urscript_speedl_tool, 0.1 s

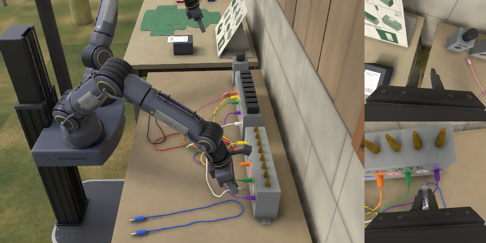R 127 863 819, 35 94 -1, -3 0 -100, 12. L 69 711 1756, 34 94 5, 15 0 -99, 27. Base. Camera 1741, -3 59 81, 100 4 0

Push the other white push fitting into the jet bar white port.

speedl(in_tool([-0.001, -0.008, 0.004, 0.00, 0.00, 0.00]), a=5) # right
rq_move(254) # right
speedl(in_tool([0.000, 0.000, 0.000, 0.00, 0.00, 0.00]), a=5) # left
rq_move(192) # left
set_base([0.000, 0.000, 0.00])
